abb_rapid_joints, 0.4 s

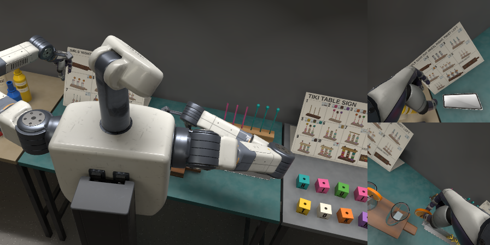R joints 36 53 -57 136 23 -92 74, 435 -192 242, 1 0 -100, 99 -13 1, 0, tips 15 39 124, 17 56 125, 6 45 62, -10 42 56, -22 42 51. L joints 89 65 -96 93 75 -48 25, 622 361 314, 0 0 -100, -99 17 0, 27, tips 15 -18 124, 15 -76 126, 7 -44 74, -10 -40 66, -21 -39 59. Torso joints 872. Base. Camera -561 -174 1281, 71 1 -71, 8 -99 7
T_ROB_R: MoveAbsJ [36.0,52.8,-56.8,136.2,23.1,-91.9,73.7], vmax, fine, tool0;
T_ROB_R: g_MoveTo 0.0;
T_ROB_R: Set_thumb [15.0,39.0,124.1];
T_ROB_R: Set_index [16.5,56.0,125.1];
T_ROB_R: Set_middle [6.3,45.3,62.3];
T_ROB_R: Set_ring [-10.4,42.3,56.2];
T_ROB_R: Set_little [-22.0,41.8,51.1];
T_ROB_L: MoveAbsJ [89.0,65.1,-96.1,92.9,74.7,-48.4,24.7], vmax, fine, tool0;
T_ROB_L: g_MoveTo 27.2;
T_ROB_L: Set_thumb [15.1,-17.6,124.0];
T_ROB_L: Set_index [15.1,-75.8,125.5];
T_ROB_L: Set_middle [6.7,-43.9,74.1];
T_ROB_L: Set_ring [-9.9,-40.3,66.1];
T_ROB_L: Set_little [-21.5,-39.2,59.2];
Set_torso [871.6];
Set_base [0.0,0.0,0.0];

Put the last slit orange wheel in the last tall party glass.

T_ROB_R: MoveAbsJ [37.0,44.9,-61.2,134.0,17.7,-99.3,78.2], vmax, fine, tool0;
T_ROB_R: Set_thumb [17.8,48.0,121.1];
T_ROB_R: Set_index [17.8,47.1,122.0];
T_ROB_R: Set_middle [6.3,45.3,62.2];
T_ROB_R: Set_ring [-10.6,42.3,56.2];
T_ROB_R: Set_little [-21.6,41.7,51.0];
T_ROB_L: MoveAbsJ [89.1,65.1,-96.0,93.0,74.7,-48.5,24.8], vmax, fine, tool0;
T_ROB_L: g_MoveTo 26.9;
T_ROB_L: Set_thumb [15.2,-17.3,123.9];
T_ROB_L: Set_index [15.1,-76.4,125.6];
T_ROB_L: Set_middle [6.7,-43.8,73.4];
T_ROB_L: Set_ring [-9.9,-40.3,66.3];
T_ROB_L: Set_little [-21.3,-39.3,59.2];
